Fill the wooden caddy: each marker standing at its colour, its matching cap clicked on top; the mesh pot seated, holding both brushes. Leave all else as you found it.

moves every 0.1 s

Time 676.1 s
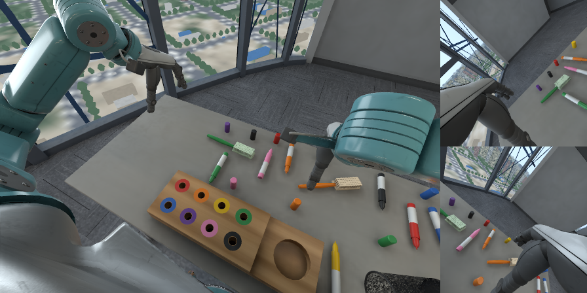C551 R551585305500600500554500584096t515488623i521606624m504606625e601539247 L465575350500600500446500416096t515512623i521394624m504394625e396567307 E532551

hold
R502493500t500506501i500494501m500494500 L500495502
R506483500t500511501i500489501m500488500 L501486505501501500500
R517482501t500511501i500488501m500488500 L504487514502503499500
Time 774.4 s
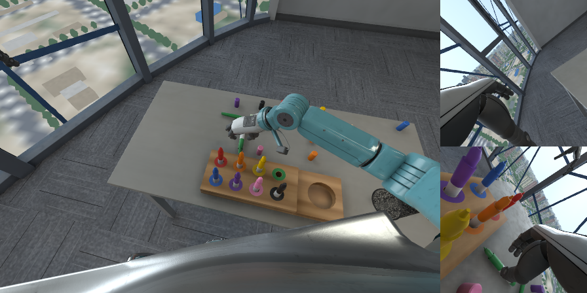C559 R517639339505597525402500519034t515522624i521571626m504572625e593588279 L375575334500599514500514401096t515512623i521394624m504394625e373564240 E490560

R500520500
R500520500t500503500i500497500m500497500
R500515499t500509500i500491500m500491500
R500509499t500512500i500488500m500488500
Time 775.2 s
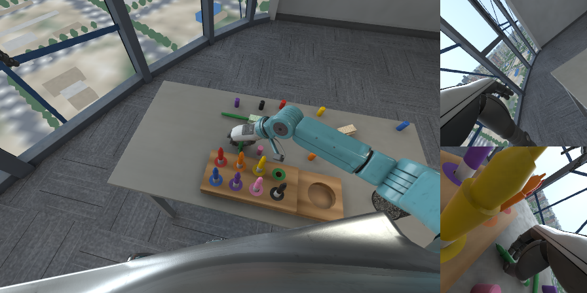C559 R517648338505597525402500519015t515532624i521561625m504562625e591590277 L375575334500599514500514401096t515512623i521394624m504394625e373564240 E490560

Rt501507499i499494499m500497500
Rt501511497i499493498m500497499
hold
Rt501510497i500492498m500496499
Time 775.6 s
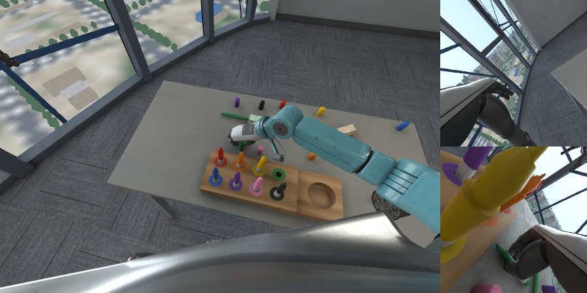C559 R517648338505597525402500519012t515534624i521560625m504561625e591590277 L375575334500599514500514401096t515512623i521394624m504394625e373564240 E490560

R500494501499500500500
R500482501498500501500
R500473501494502503500
R501471502489503505500
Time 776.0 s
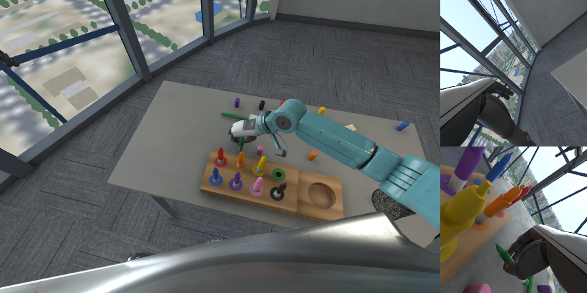C559 R517641338503598521402499520012t515533624i521560626m504560625e593588279 L375575334500599514500514401096t515512623i521394624m504394625e373564240 E490560

R501471503485504506500
R501473503484505507500
R502474503483505508500
R505475503483504508500
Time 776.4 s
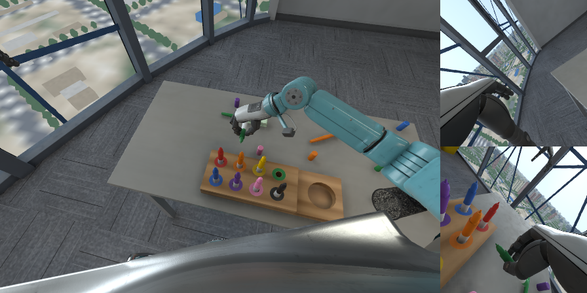C559 R517630339493600499404494527012t515533624i521560626m504560625e593584284 L375575334500599514500514401096t515512623i521394624m504394625e373564240 E490560

R510477504483504507500
R515482504483505507500
R519485502483505508500
R521489498484505508500
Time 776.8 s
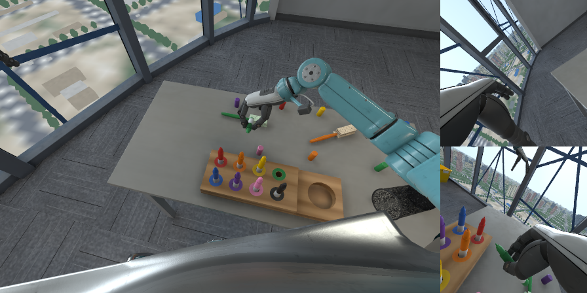C559 R522621339481595475407491535012t515533624i521560626m504560625e594581286 L375575334500599514500514401096t515512623i521394624m504394625e373564240 E490560

R520492493484504507500
R518496486483504507500
R516498482483505507500
R515498479483505508500m501498499
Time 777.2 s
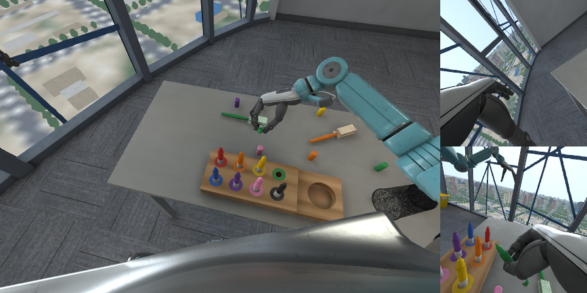C559 R530618333469584455411490544012t515533624i521560626m504560625e598581283 L375575334500599514500514401096t515512623i521394624m504394625e373564240 E490560

R515498479483504508500
R515499479483504507500
R515499478484504507500
R515499478484505507500
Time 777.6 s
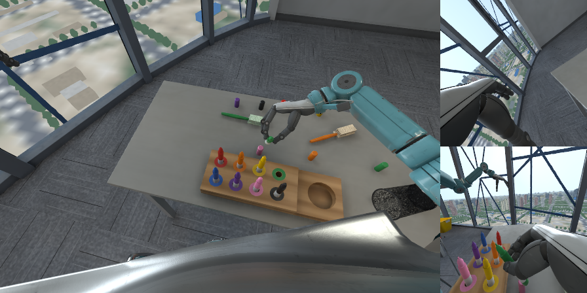C559 R536617323457567439415492552012t515533624i521560626m505560625e603582276 L375575334500599514500514401096t515512623i521394624m504394625e373564240 E490560

R515499478483505508500
R515499478483504508500
R515499478484504507500
R514499479484504507500
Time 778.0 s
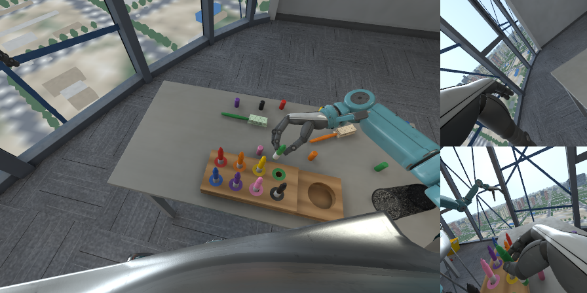C559 R542615313446545429419496559012t515533624i521560626m505560625e608582268 L375575334500599514500514401096t515512623i521394624m504394625e373564240 E490560

R511503482487503506500
R508509488491502504500
R504510494495501502500
R501506498
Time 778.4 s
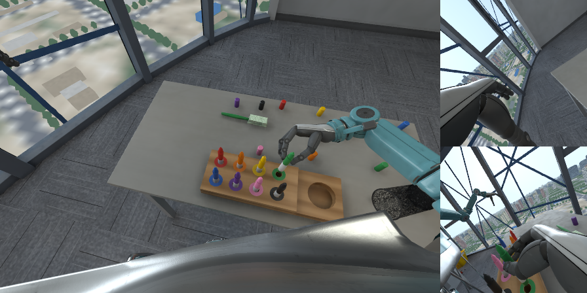C559 R545617308441531426422500562012t515533624i521560626m505560625e608584264 L375575334500599514500514401096t515512623i521394624m504394625e373564240 E490560

hold
hold
hold
R500504500497500499500
R500507500495500499500
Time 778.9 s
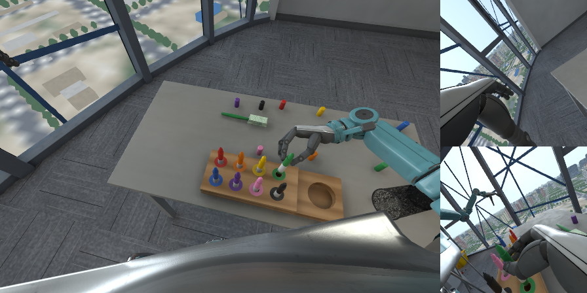C559 R545618308441530425422501562012t515533624i521560626m505560625e608584264 L375575334500599514500514401096t515512623i521394624m504394625e373564240 E490560

R500507500
R500506500
R500507500
R500508500t502510497i499492497m499499500
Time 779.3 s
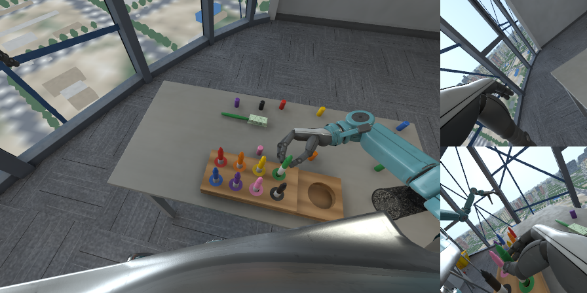C559 R545621307441528424422503562012t515533624i521560626m505560625e606585265 L375575334500599514500514401096t515512623i521394624m504394625e373564240 E490560

hold
R500502500
hold
hold
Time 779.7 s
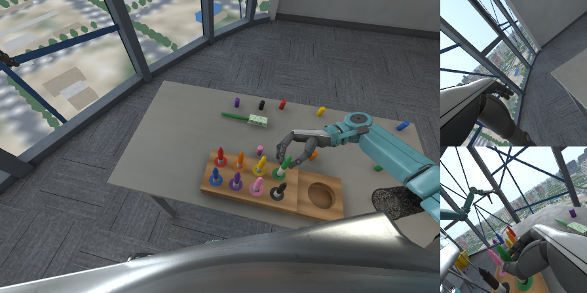C559 R545623308441528424422503562012t515533624i521560625m504560625e606586265 L375575334500599514500514401096t515512623i521394624m504394625e373564240 E490560

hold
R500507500
R500514500
R500516500
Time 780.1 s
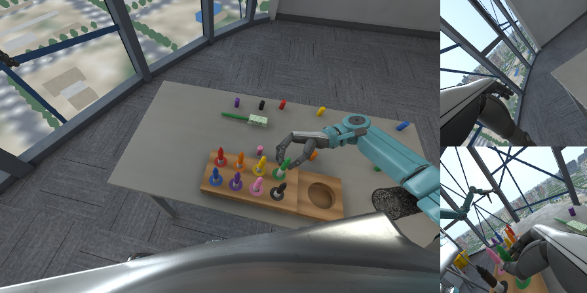C559 R545626308441528424422503562012t515533624i521560625m504560625e604587266 L375575334500599514500514401096t515512623i521394624m504394625e373564240 E490560

R500513500t502508498i500494498
R500508500t501503500i500498500m500499500
Rt500499500i500501500m500501500
R500501500t500499500i500501500m500502500
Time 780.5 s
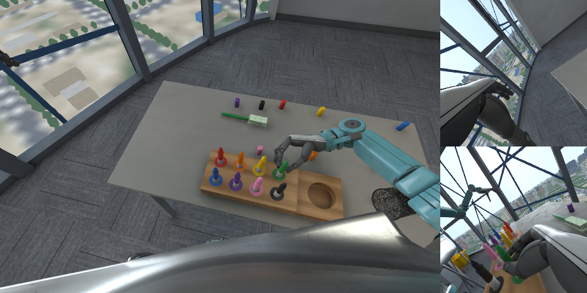C559 R545629307441528424422503562014t515532624i521561626m504560626e602588266 L375575334500599514500514401096t515512623i521394624m504394625e373564240 E490560

Rt500498500i500502500m500503500
Rt500498500i500502500m500503500
Rt500495500i500506500m500507500
Rt500494500i500507500m500507500
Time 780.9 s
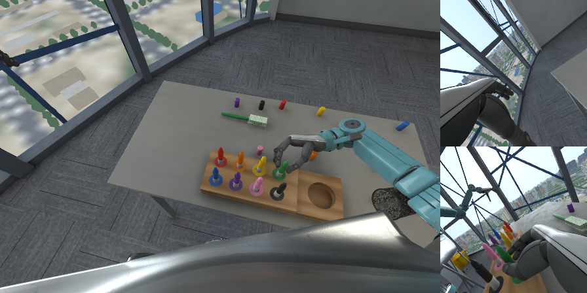C559 R545630307441528424422503562020t515529624i521564626m503565626e602588266 L375575334500599514500514401096t515512623i521394624m504394625e373564240 E490560

Rt500495500
hold
hold
R504491508501501498500t500498500i500501500m501501500
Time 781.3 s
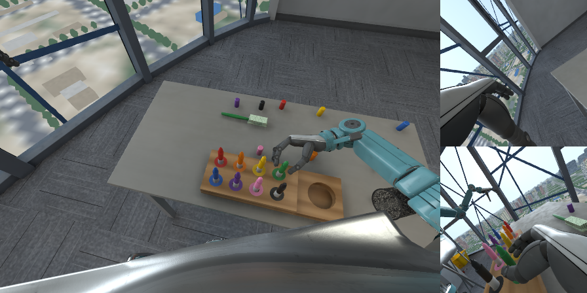C559 R545630307441528424422503562030t515525624i521570626m503570626e602588266 L375575334500599514500514401096t515512623i521394624m504394625e373564240 E490560

R508483517503501496500t500496500i500503500m501503500e509487507
R509486526507503492500e509485511
R508494531510505489500
R507499534512505487500
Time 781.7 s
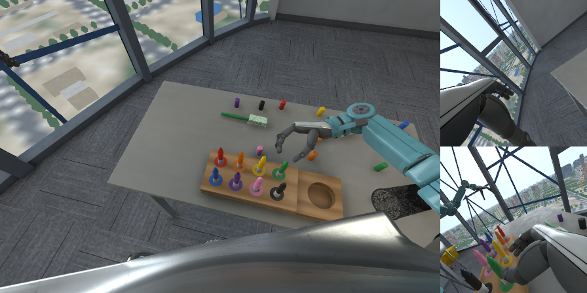C559 R549625318442541430425506566036t515521624i521572626m504573626e605583270 L375575334500599514500514401096t515512623i521394624m504394625e373564240 E490560

R506500535513505487500
R506501535513506486500
R506501535513506486500
R506501535513506486500
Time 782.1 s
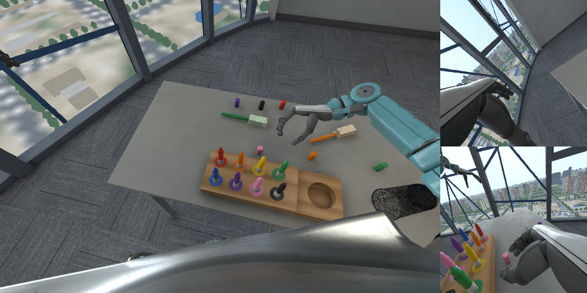C559 R551627333447564444432507573037t515521624i521572626m504573626e605580276 L375575334500599514500514401096t515512623i521394624m504394625e373564240 E490560

R505501535513506486500
R505502534513505486500
R505502534513505487500
R505502535513506487500
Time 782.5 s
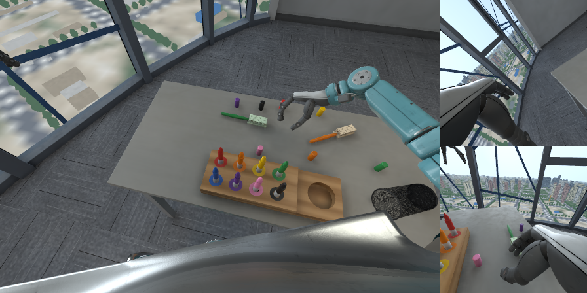C559 R554628349458582461439506579037t515521624i521572626m504573626e604577280 L375575334500599514500514401096t515512623i521394624m504394625e373564240 E490560

R505502535513506486500
R505502534513506486500
R505502534513506486500
R505502534513505486500
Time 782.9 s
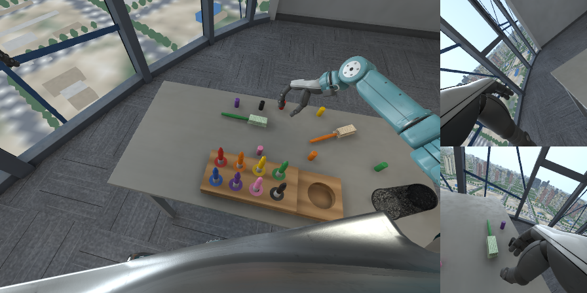C559 R557629364474595481447503585037t515521624i521572626m504573626e601576285 L375575334500599514500514401096t515512623i521394624m504394625e373564240 E490560

R505503534513505486500e491495513
R504503533513506487500
R504504530512505488500
R503508522508504491500
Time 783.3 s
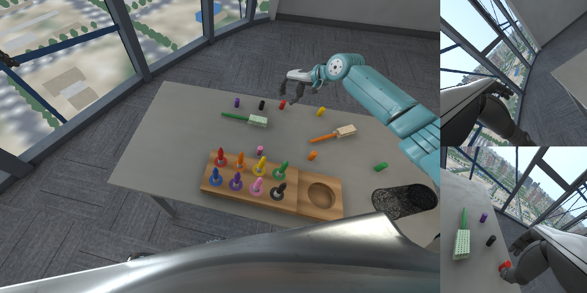C559 R560631379492600500453496588037t515521624i521572626m504573626e596574290 L375575334500599514500514401096t515512623i521394624m504394625e373564240 E490560

R501512514505502494500
R501509506503501497500
R501503502
hold
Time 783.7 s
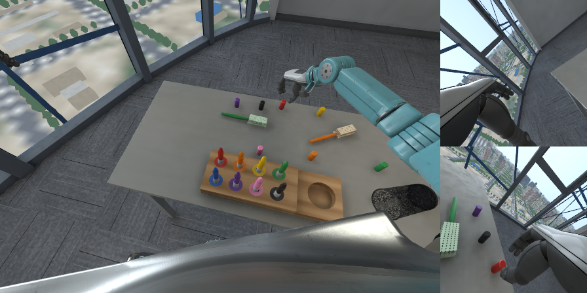C559 R560634383498600505455495589037t515521624i521572626m504573626e593575292 L375575334500599514500514401096t515512623i521394624m504394625e373564240 E490560

hold
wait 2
R500500499
R500501499
hold
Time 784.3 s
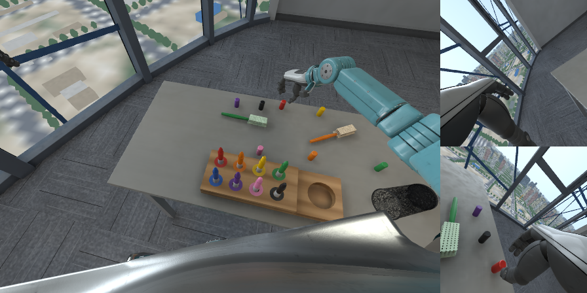C559 R560634383498600505455495589037t515521624i521572626m504573626e593575292 L375575334500599514500514401096t515512623i521394624m504394625e373564240 E490560

hold
hold
R500507499
R499514499
R499519499
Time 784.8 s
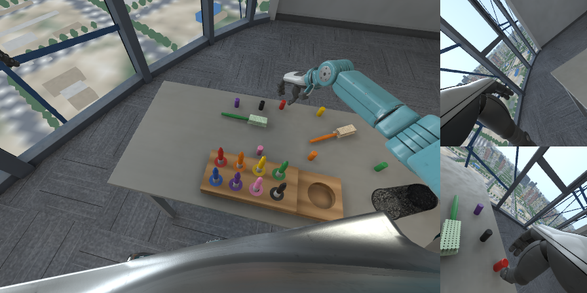C559 R560637382498600505455495589037t515521624i521572626m504573626e592576292 L375575334500599514500514401096t515512623i521394624m504394625e373564240 E490560

R500519499t501503500i500496499m500497499
R500514500t501509500i500490499m500491499
R500508500t500504500i500496500m500497500
R500504500t500504499i500498500m500499500
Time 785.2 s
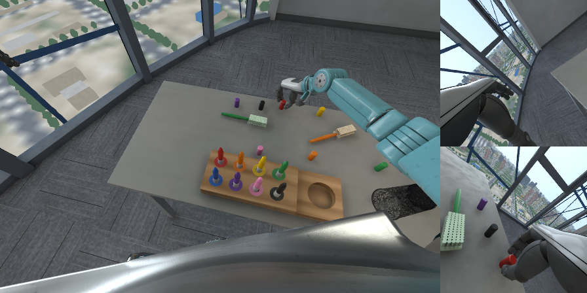C559 R560643382498600505455495589025t515527624i521566625m504567625e590578292 L375575334500599514500514401096t515512623i521394624m504394625e373564240 E490560

Rt500501500i500499500m500499500
R500501500t500503500i500495500m500495500
hold
Rt500503500i500496500m500495500
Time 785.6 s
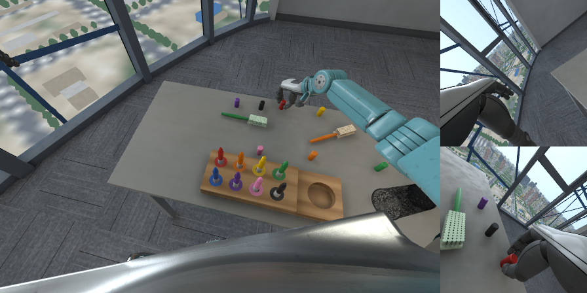C559 R560644382498600505455495589019t515529624i521562625m504564625e589578292 L375575334500599514500514401096t515512623i521394624m504394625e373564240 E490560

Rt500503500
Rt500503500
R500498500i500498500
R498489498500499500500t500506498i500495498m500498499
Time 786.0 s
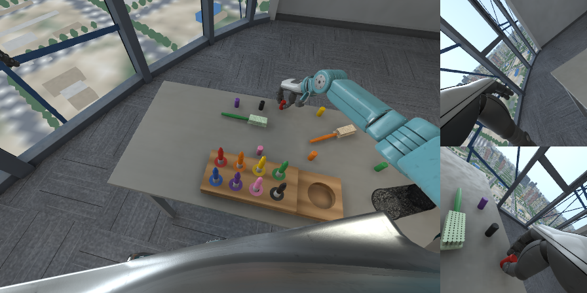C559 R560644382498600505455495589015t516531624i521561625m504562625e589578292 L375575334500599514500514401096t515512623i521394624m504394625e373564240 E490560

R494479493500498500500t500508498i500493498m500497499
R484475483500495500500t500506498i500496499
R474477472500492500500t501507498i500496499m500496499
R468480465500491500500t501508498i499495499
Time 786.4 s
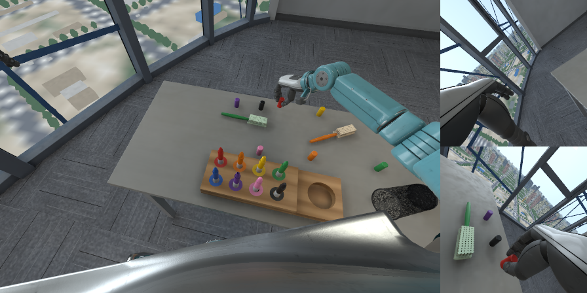C559 R554634375498600505449495586012t515533624i521559625m504561625e596577288 L375575334500599514500514401096t515512623i521394624m504394625e373564240 E490560

R465481463500490500500
R464481462499490500500
R465481462499490501500t501507498
R465482462499490501500t500505499i500497499m500497499
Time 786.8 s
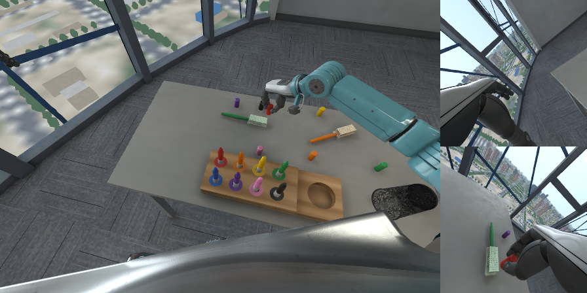C559 R539626359497600505437495578012t515533624i521558625m504561625e601577283 L375575334500599514500514401096t515512623i521394624m504394625e373564240 E490560

R465482463499490500500t500504499m500498499
R465482463499490500500i500498499
R465482462500490500500t500503499
R465482462500490500500i500499499e495501504
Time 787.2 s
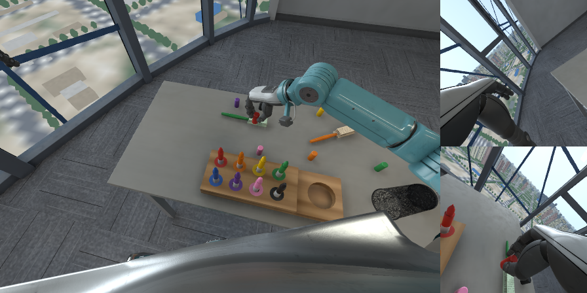C559 R524618343497600504427495568013t515532624i521558625m504561625e601578282 L375575334500599514500514401096t515512623i521394624m504394625e373564240 E490560

R465482463499490501500
R465481464499490501500t501506499i500497500
R465481463500490500500t501508498i500496499m500497499
R466482464500490500500t501508498i500495499
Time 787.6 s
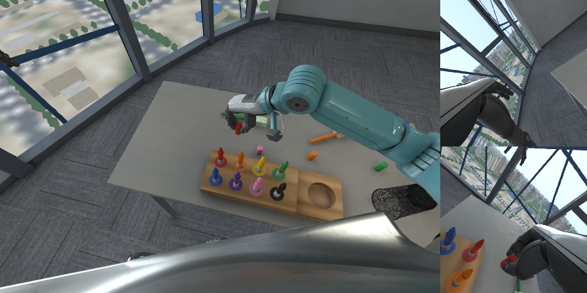C559 R509610327496600503418495557012t516532624i521558625m504561625e596580285 L375575334500599514500514401096t515512623i521394624m504394625e373564240 E490560

R469485468500491500500t500507498
R477494476499493500500t500505499i499497499
R486502485499496500500
R494504493t500504499i500498499m500498499
